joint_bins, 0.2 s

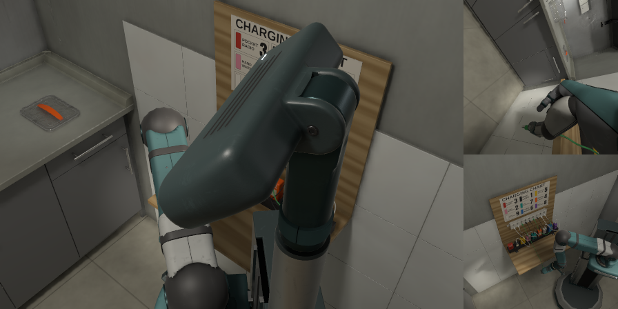R joints 79 65 127 -55 -37, 131 -412 824, -32 -26 -91, 64 -77 -1, 15, tips 15 26 124, 15 68 125, 6 44 74. Torso joints 784. Base. Camera 23 441 1989, -4 -74 -67, -100 6 0

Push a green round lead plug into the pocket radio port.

131 142 117 125 120 39 128 128 128 128 128 128 128 128 128 128 128 128 128
